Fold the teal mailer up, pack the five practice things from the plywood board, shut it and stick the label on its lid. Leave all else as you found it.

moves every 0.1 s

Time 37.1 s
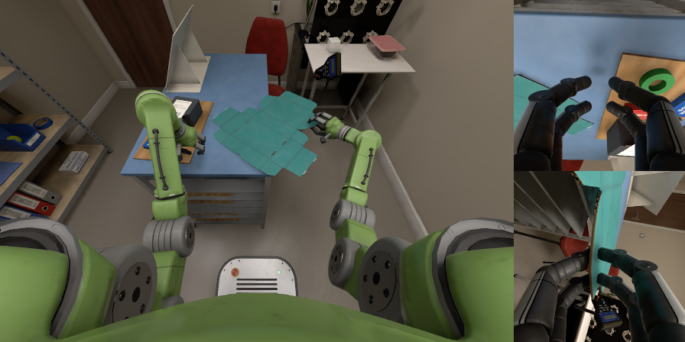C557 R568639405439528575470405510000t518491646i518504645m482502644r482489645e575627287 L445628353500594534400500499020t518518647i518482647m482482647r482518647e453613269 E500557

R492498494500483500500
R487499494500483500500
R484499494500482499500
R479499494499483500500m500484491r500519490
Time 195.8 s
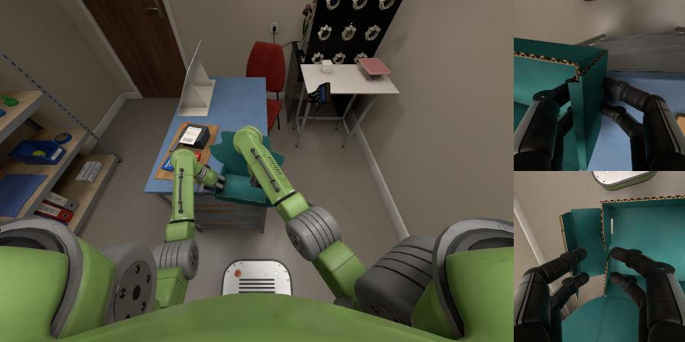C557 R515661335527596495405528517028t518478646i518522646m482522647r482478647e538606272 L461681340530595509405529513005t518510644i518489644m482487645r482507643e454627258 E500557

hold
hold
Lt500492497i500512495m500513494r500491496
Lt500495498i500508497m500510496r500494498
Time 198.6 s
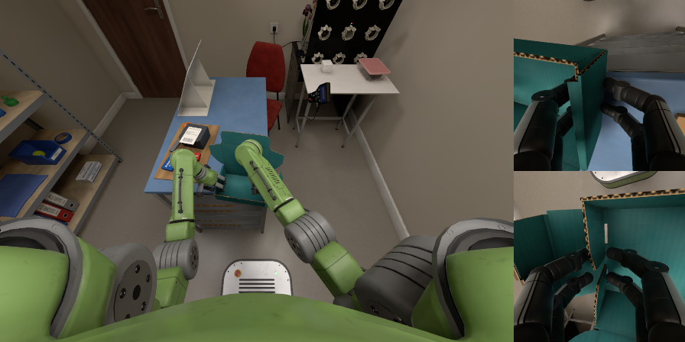C557 R515676335527596496405528516016t518484647i518516646m482516647r482484647e538615272 L461681340530595509405529513008t518511645i518487645m482485645r482509645e454627258 E500557

Rt500505500i500495500m500495500r500505500
Rt500505500i500495500m500495500r500505500
Rt500505500i500495500m500495500r500505500
Rt500505500i500495500m500495500r500505500
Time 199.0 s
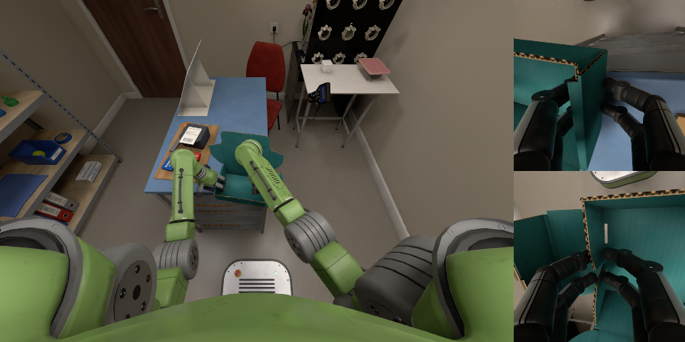C557 R515676335527596496405528516004t518490647i518510647m482510647r482490647e538615272 L461681340530595509405529513008t518511645i518487645m482485645r482509645e454627258 E500557

Rt500505500i500495500m500495500r500505500
Rt500503500i500495500m500494500r500505500
Rt500503498i500495498m500495498r500505498
Rt500508496i500488494m500488494r500512494
Rt500514492i500481489m500482489r500519489
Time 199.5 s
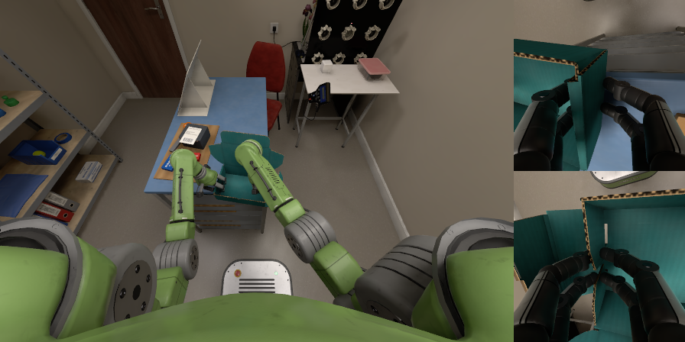C557 R515676335527596496405528516000t518492647i518507646m482507647r482492647e538615272 L460681340530595509405529513008t518511645i518487645m482485645r482509645e454627258 E500557

Rm500481490r500520490
R501501499r500519490 Lm500502499
R501503499i500483491m500482491 Li500501500
R501505499
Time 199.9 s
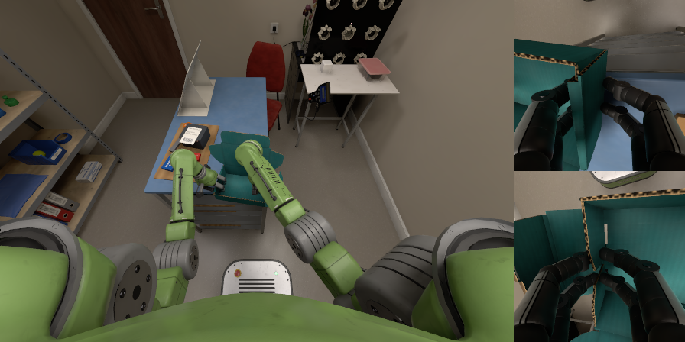C557 R515676335527596496405527516000t518493646i518507646m482506646r482493646e538615272 L460681340530595509405529513008t518511645i518487645m482485645r482509645e454627258 E500557

R501507499
R501509499 Lt500498499i500504499m500504499r500498500
R502510499
R502511499
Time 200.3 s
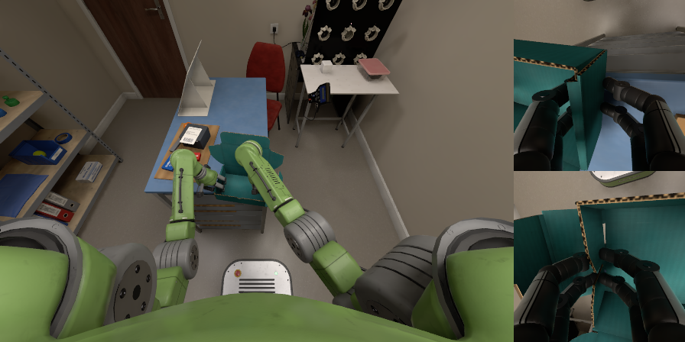C557 R515677336527596497405527516000t518493646i518506645m482505645r482492646e538615273 L461681340530595509405529513007t518511645i518487645m482485645r482509645e454627259 E500557

hold
Lt500498500
R503509498
hold
R503509498497500500500
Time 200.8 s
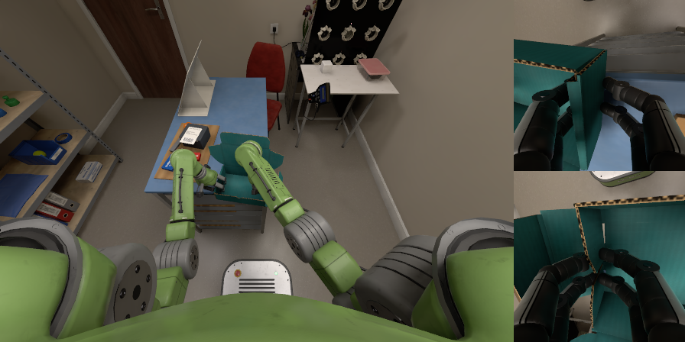C557 R515677336527596496405527516000t517493646i518506645m482505645r482491646e538616273 L461681340530595509405529513007t518510645i518487645m482485645r482509645e454627259 E500557

R503509499494500500500
R503509499492500501500
R503508499491500501500
R503508499493500501500
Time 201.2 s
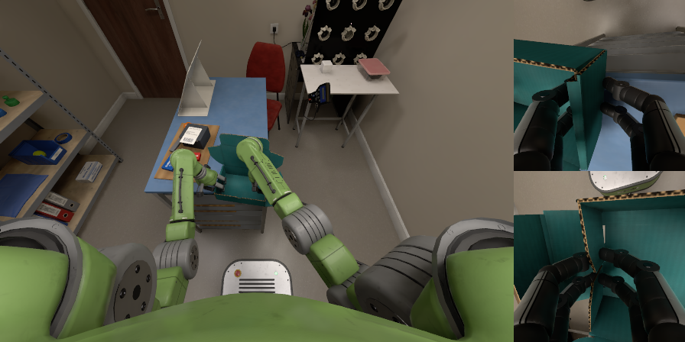C557 R515677336526596487405528514000t517493646i518506645m482504644r482491646e537613277 L461681340530595509405529513007t518510645i518487645m482485645r482509645e454627259 E500557

hold
R503507498498500500500
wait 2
Lt500495498i500508497m500508498r500494498
Lt500485492i500522489m500522490r500480489
Lt500475485i500536477m500536478r500467477
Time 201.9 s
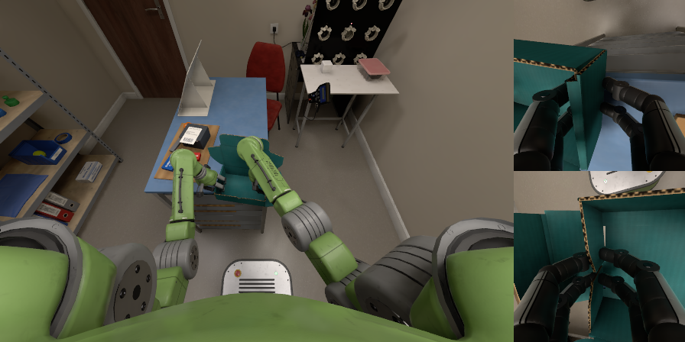C557 R515678336526596486405527513000t517493646i518506645m482504644r482491646e537613278 L461681340530595509405529513005t518509645i518488645m482486645r482508645e454627259 E500557

L501500500500500501500t500472482i500540471m500541472r500463472
L502499500499503504500
L503500500497505508500
L504501500497504512500
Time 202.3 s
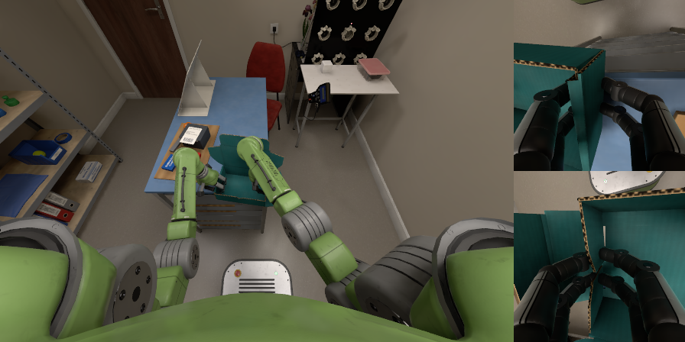C557 R515678336526596486405527513000t517493646i518506645m482504644r482491646e537613278 L461681340525597507404523516003t518508644i518489645m482488644r482507644e455627260 E500557

L504502500497501516500i500540471
L504503499497499517500m500537475r500463474
L504504499497499518500
L504504499498500518500
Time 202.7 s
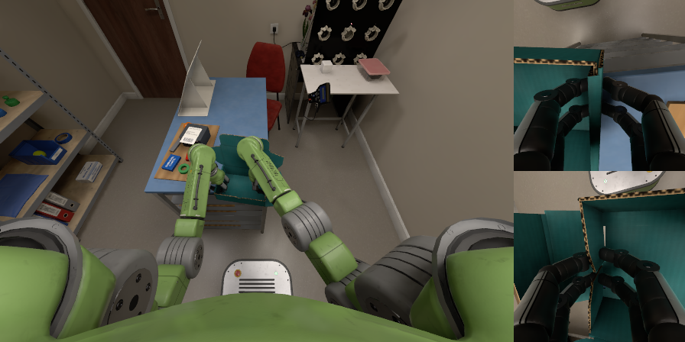C557 R515678336526596486405527513000t517493646i518506645m482504644r482491646e536613278 L461682341502600505401502514002t519508645i518490644m482490643r482508644e457627261 E500557

L504505499499500517500t500473482i500538473m500535479
L503505499499500511500
Lt500472480i500537474m500532481r500461472
hold
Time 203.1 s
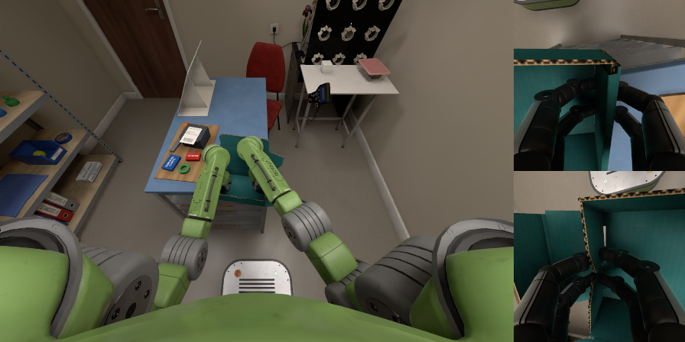C557 R515678336526596486405527513000t517493646i518506645m482504644r482491646e536613279 L461682341487599506402486514002t519509645i518491643m482491642r482509644e459627261 E500557

hold
Lt500476485i500530482m500525489r500467479
Lt500480488i500524487m500518493r500472484
L501506499497501502500t500483490i500520490m500514496r500476487
L501507499497500505500t500485492i500517492m500511498r500479489
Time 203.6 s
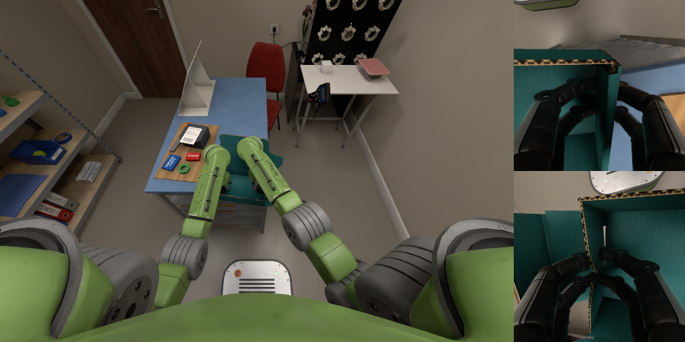C557 R515678336526596486405527513000t517493646i518506645m482504644r482491646e536613279 L462682341485599506402485515003t519510645i518491644m482491642r482510644e459627261 E500557

L501508499496500506500t500487493i500515494m500508500r500481491
L501508499496500506500t500487493i500513495m500506500r500482492
L501508499t500488494i500512496m500505500r500483493
L501508499497501502500i500511496r500484493
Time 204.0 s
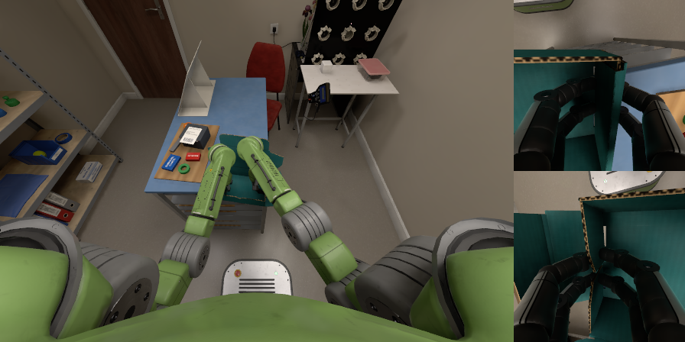C557 R515678336525596486405527513000t517493646i518506645m482504644r482491646e536613279 L461682341479598504403479514004t519510645i518491644m482490644r482510644e460627263 E500557

L500508499t500489494i500510496m500504499
Li500509497m500504499r500485494
hold
L500508499498500500500m500504500
hold
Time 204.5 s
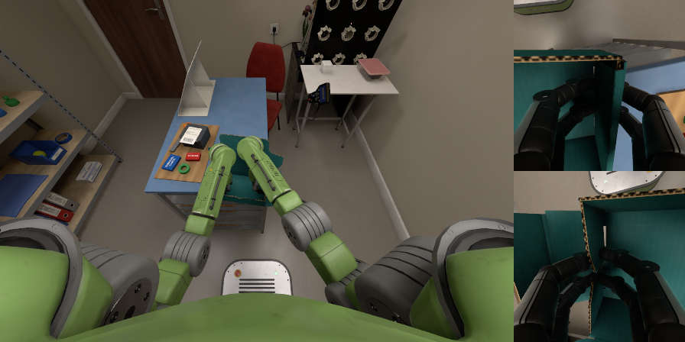C557 R515678336525596486405527513000t517493646i518506645m482504644r482491646e536613279 L461682341479598503403479515004t519510645i518490643m482490644r482510644e461626264 E500557

hold
Lt500491496i500506499m500502500r500488496
Lt500493496i500504500m500501500r500489496
Lt500494497i500503500r500491497
Li500503500m500500501
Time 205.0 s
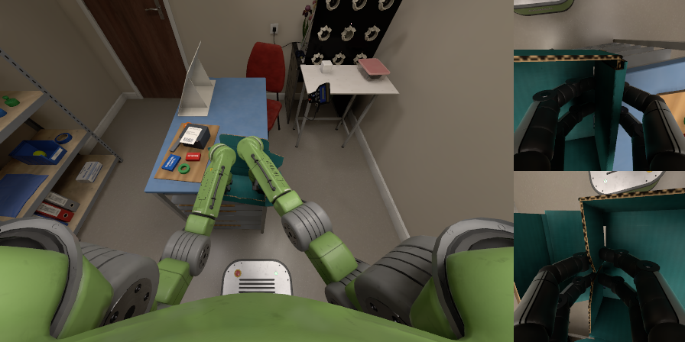C557 R515678336525596486405527513000t517493646i518506645m482504644r482491646e536613279 L461682341479598503403479515005t519510645i518489644m482489645r482510645e461626264 E500557

Lt500495498i500503500r500492497
Li500503500
Lt500496498r500493498
Li500503500m500499501
L501505498
L500503498500500498500
L500500499500500496500r500492497
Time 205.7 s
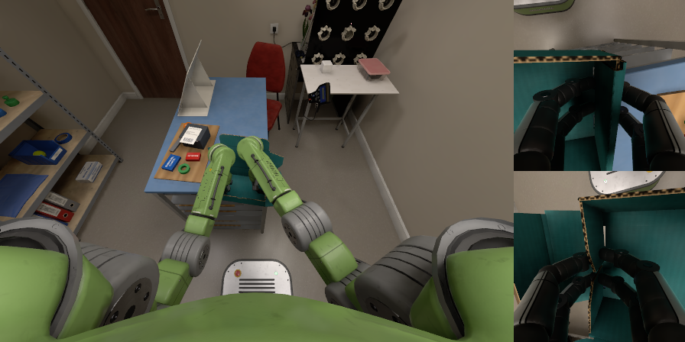C557 R515678336525596486405527513000t517493646i518506645m482504644r482491646e536613278 L461682340480598503403480515006t519510645i518488645m482488645r482510645e461626263 E500557

L500498499501500495500i500503499
L500496499501500495500t500497499i500502499r500494497
Lt500499500i500501500r500498500
Lt500501500i500501500r500501500
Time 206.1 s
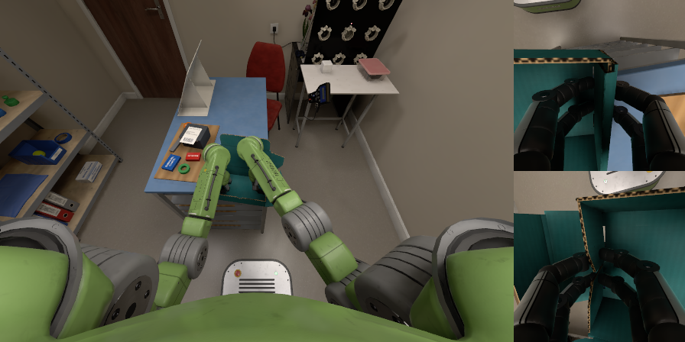C557 R515678336526596486405527513000t517493646i518506645m482504644r482491646e537613278 L461681340486599504402485514007t519510645i518487646m482487646r482510645e460626262 E500557

Lt500502500i500499500m500499499r500502500
Lt500503500i500499500r500502500
Lt500503500i500498500m500497500r500503500
Li500498499m500498500
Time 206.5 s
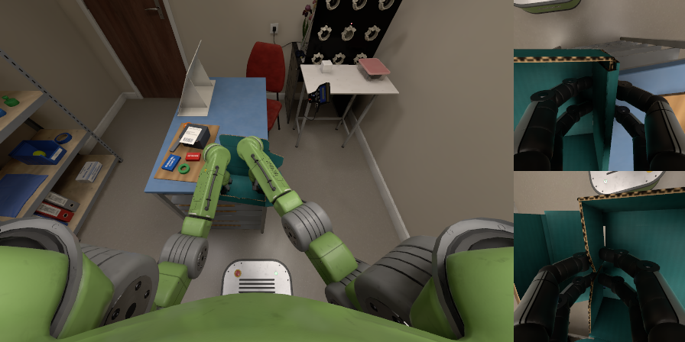C557 R515678336525596486405527513000t517493646i518506645m482504644r482491646e536613278 L461681340486599504402485514013t519514645i518484646m482484646r482513645e460626262 E500557

Li500499499m500498500
hold
Li500501499
Li500502499
Lm500501499
hold
Li500503500
Lm500502500
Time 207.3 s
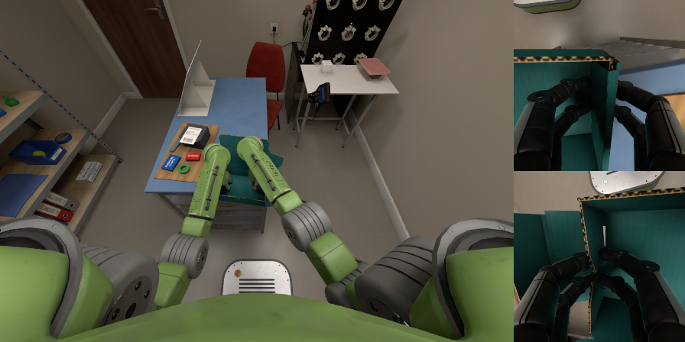C557 R515678336526596486405527513000t517493646i518506645m482504644r482491646e536613278 L461681340486599504402485514015t519514645i518483646m482483645r482514645e459626262 E500557

Li500503499
Li500503499m500501500
Li500503499
L500500500i500503499
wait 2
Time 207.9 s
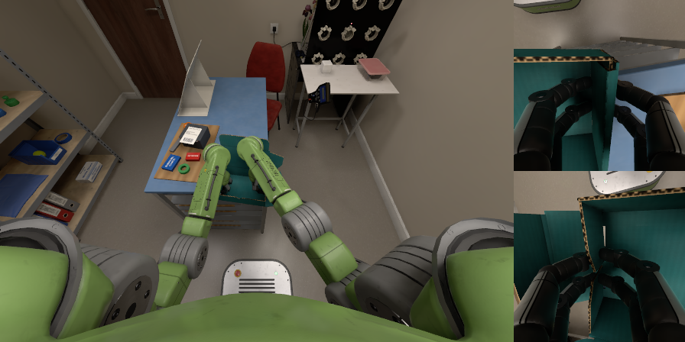C557 R515678336526596486405527513000t517493646i518506645m482504644r482491646e536613278 L461681340486599504402485514014t519514645i518484645m482483645r482514645e459626262 E500557

L499499500500501493500i500503499e497503499
L499498500501501487500
L498498500501501484500
L498497500501501484500
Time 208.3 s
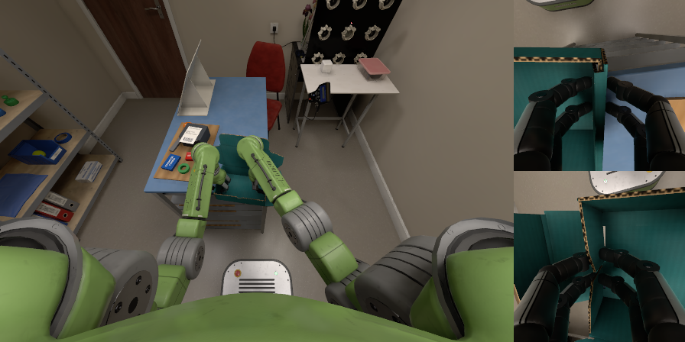C557 R515677336525596486405527513000t517493646i518506645m482504644r482491646e536612278 L461680340503600505401502516014t519514645i518484645m482484645r482514645e458626261 E500557

L497498499501501483500
L498498500501501483500i500503499
L498498500501501484500
L498497500501501485500
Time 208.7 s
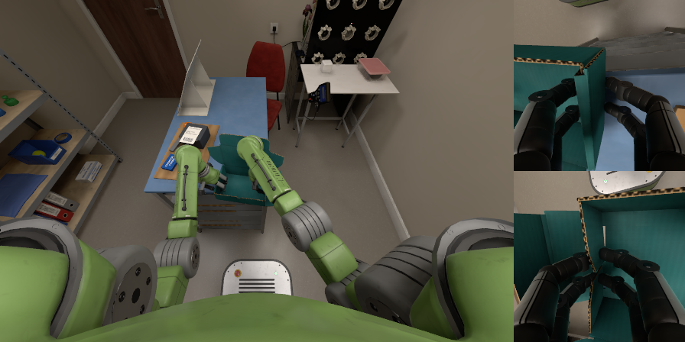C557 R515677336525596486405527513000t517493646i518506645m482504644r482491646e536612278 L461679340526596507405524517014t519514645i518484645m482484645r482514645e455626260 E500557

L499498500501501490500i500504499
L500499500
hold
Lt500501501i500499500m500500501r500500501
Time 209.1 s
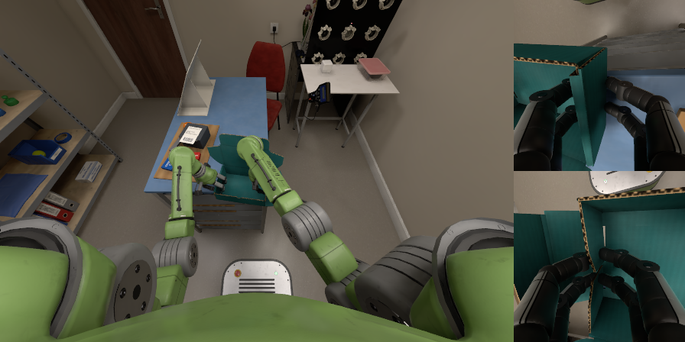C557 R515677336525596486405527513000t517493646i518506645m482504644r482491646e537612278 L461679340532594507406530518014t519514645i518484646m482484645r482514645e454626260 E500557

Lt500499502i500498501m500502501r500498501
Li500498501r500497501
Lt500496500m500499500r500496500
Lt500495500m500499500r500495500
Lt500495500r500499500
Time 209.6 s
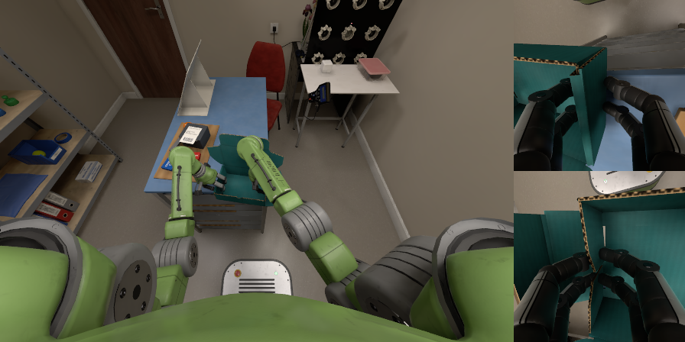C557 R515677336526596486405527513000t517493646i518506645m482504644r482491646e537612278 L461679340532595507406530518014t519512647i518481647m482482647r482512647e454626260 E500557

Lt500495498i500509497m500509497r500492497
Lt499484491i500528487m500528487r500475486
Lt499473482i500542474m500541474r500461472
Lt500471480i500540472m500540472r500459468
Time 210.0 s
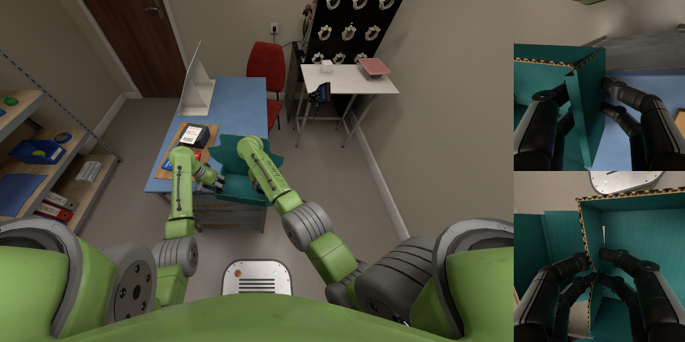C557 R515677336526596486405527513000t517493646i518506645m482504644r482491646e537612278 L461679340531595507406530518004t518507645i518488645m482488645r482508645e454626260 E500557

Li500539473r500460470
Lt500473482
hold
L501500500
L501502500
L501503500
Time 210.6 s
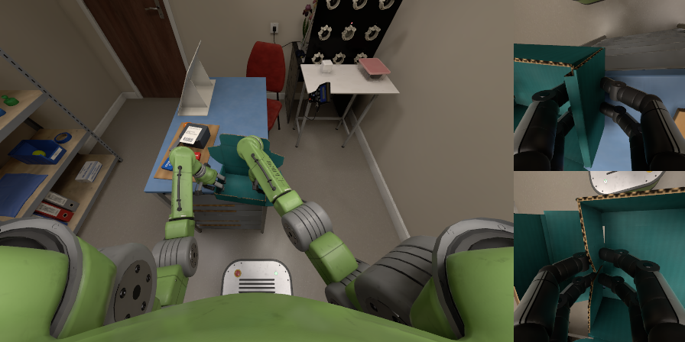C557 R515677336526596486405527513000t517493646i518506645m482504644r482491646e537612278 L461680340531595508406529518003t518507644i518487645m482488645r482507644e454626260 E500557

L501503500
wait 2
Lt500476485i500537476m500537476r500464475
Lt500478486i500535478m500535478r500466477
Lt500479488i500533480m500534480r500468479
Lt500480488i500532481m500532481r500469480
Li500531482r500470481
Lt500481489m500531482
Rt501516491i500478488m500480489r500525486 Li500530483r500471482
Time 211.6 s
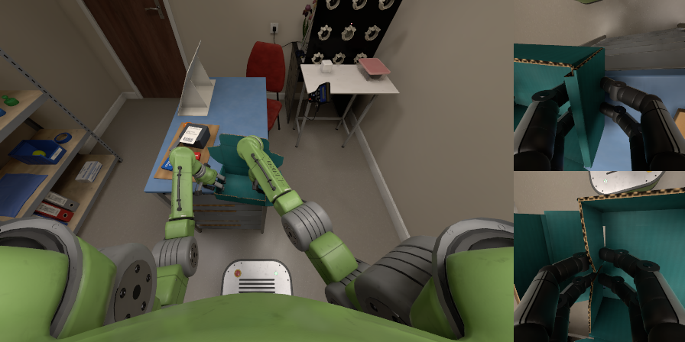C557 R515677336526596486405527513000t517493646i518506645m482504644r482491646e537612278 L461680341531595508406530518003t519507644i518487645m482488645r482507644e454626260 E500557

R503504498t501526484i500466477m500468478r500537475
R503502498t501524486i500468479m500470480r500535478
R502501498t500508497i500488495m500489495r500513495 Lt500482490m500530483
Rt500499500i500501500m500501500r500499500
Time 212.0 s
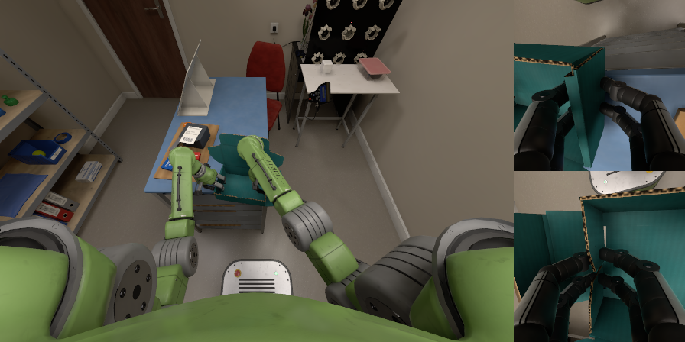C557 R515677336525596485405527513000t518493646i518506645m482504644r482491647e537612278 L461680340531595508406530518004t519507644i518487645m482487645r482507644e454626260 E500557

Rt500498500m500502500r500499500
Rt500498500i500502500m500502500r500498500
Rt500498499i500502500m500503500r500498499
Rt500495500i500506501m500507501r500495500
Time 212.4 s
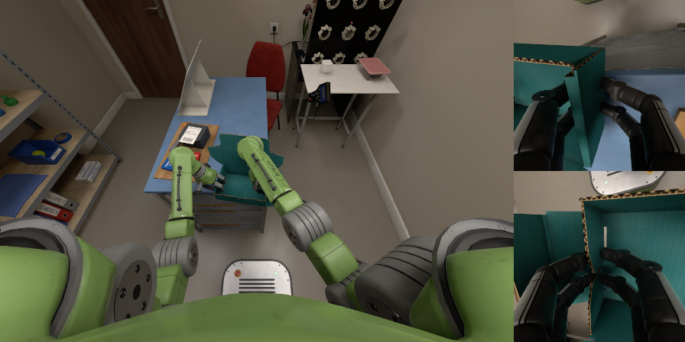C557 R515677335526595485405528513003t518489646i518509645m482507644r482488647e537612278 L460680340531595508406530518004t519507644i518487645m482488645r482507644e454626260 E500557

Rt501491500i500510501m500511502r500493500 Li500529484r500472483
Rm500510502r500494500
hold
Rm500504501
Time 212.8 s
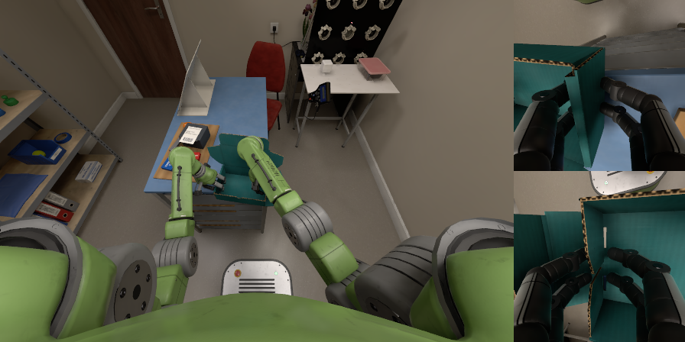C557 R515677335526595485405528513021t518481646i518518646m482518646r482481647e537612278 L460680340531595508406530518004t519507644i518487645m482488645r482507644e454626260 E500557

hold
R501497499501500500500
R500481500505500500500
R498464500508499500500t500502500i500498500m500497500r500503500
R492459501509499503500i500496499m500495499r500505499
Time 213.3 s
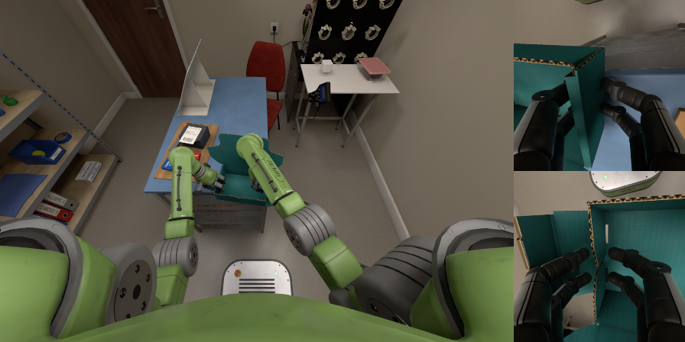C557 R515670336526596491405527514021t518481646i518518646m482518647r482482647e538610274 L461680340532595508406530518004t519507644i518487645m482488645r482507644e454626259 E500557

R486466501508501506500t500513495i500481492m500480492r500520492
R478477503508502511500t500524488i500466481m500465480r500534481
R471486505507503515500t500499501i500503501m500502501r500498501
R469492506507503518500t500493505i500512507m500510505r500491505
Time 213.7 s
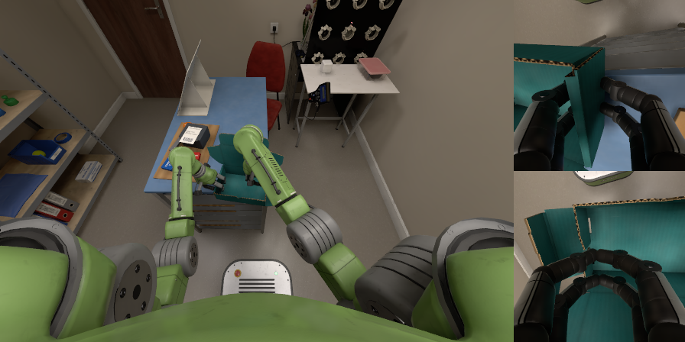C557 R506659337512599502402511518000t518492643i518503640m482505642r482494642e539608271 L461680340532595508406530518004t519507644i518487645m482488645r482507644e454626260 E500557

R470496507507503519500t500493504i500512506r500490504
R472499510507503519500m500506502r500494502
R474502513507504519500
R476504515507504519500
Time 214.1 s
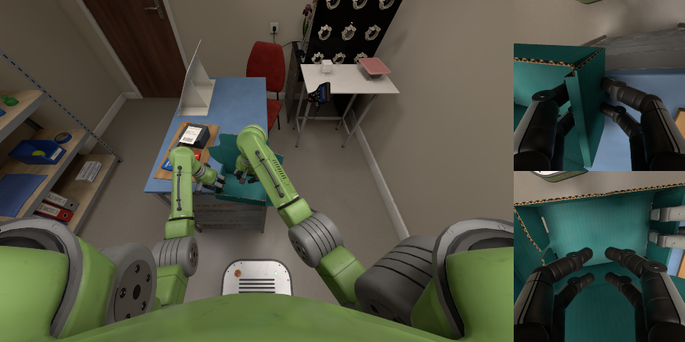C557 R493659342486598511404484523014t518485647i518515646m482515647r482485646e540611270 L460680340531595508406530518004t519507644i518487645m482488645r482507644e454626260 E500557

R477506515507503519500
R477507515507503518500
R477507515507503517500
R476507513505502513500
